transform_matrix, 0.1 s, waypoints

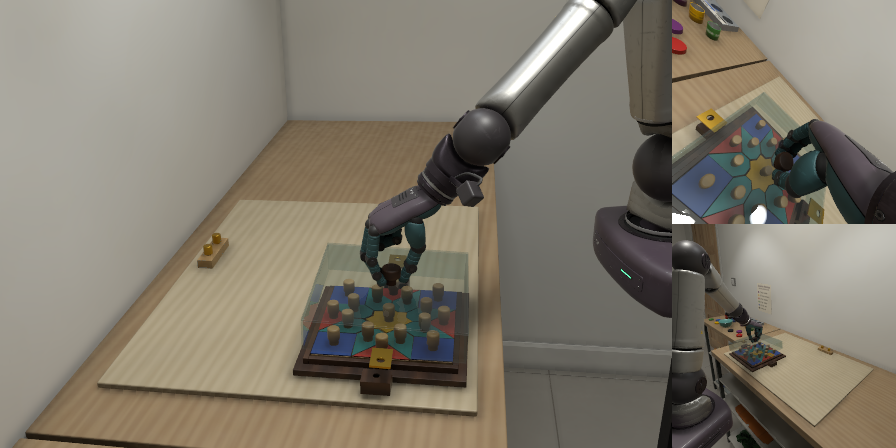R 546 160 119, 4 -6 -100, 100 -8 4, 14, tips 15 31 124, 24 62 126, 6 57 125, -10 43 56, -22 42 50. Base. Camera 684 1126 626, -6 -92 -40, -100 8 -4
matrix: 0.081 0.996 0.039 0.546 0.995 -0.079 -0.063 0.160 -0.059 0.044 -0.997 0.119; gripper: 0.014; thumb: 0.015 0.031 0.124; index: 0.024 0.062 0.126; middle: 0.006 0.057 0.125; ring: -0.010 0.043 0.056; little: -0.022 0.042 0.050
base: 0.000 0.000 0.000

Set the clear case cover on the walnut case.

matrix: 0.080 0.996 0.040 0.546 0.995 -0.078 -0.063 0.159 -0.059 0.044 -0.997 0.103; gripper: 0.001; thumb: 0.017 0.044 0.121; index: 0.023 0.053 0.123; middle: 0.006 0.053 0.123; little: -0.021 0.041 0.051
base: -0.001 0.001 0.000
